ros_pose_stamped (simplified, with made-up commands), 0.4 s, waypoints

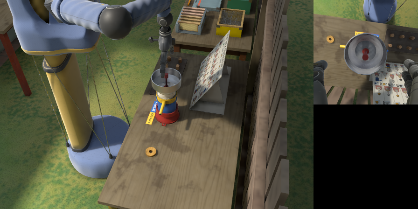R 574 -260 397, 0 0 -100, 11 99 0, 152, tips 0 -101 171, 15 99 173, -15 99 174. Base. Camera 698 -1681 1507, -9 70 -71, 100 9 -4
pose: {position: {x: 0.5740, y: -0.2603, z: 0.3975}, orientation: {x: 0.053, y: 0.999, z: 0.000, w: 0.001}}
gripper: {position: 0.1523}
thumb: {thumb_x: 0.0000, thumb_y: -0.1007, thumb_z: 0.1713}
index: {index_x: 0.0152, index_y: 0.0988, index_z: 0.1733}
middle: {middle_x: -0.0152, middle_y: 0.0990, middle_z: 0.1735}
base: {forward: 0.0000, left: 0.0000, turn_left: 0.000}

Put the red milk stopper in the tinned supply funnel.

finished: true
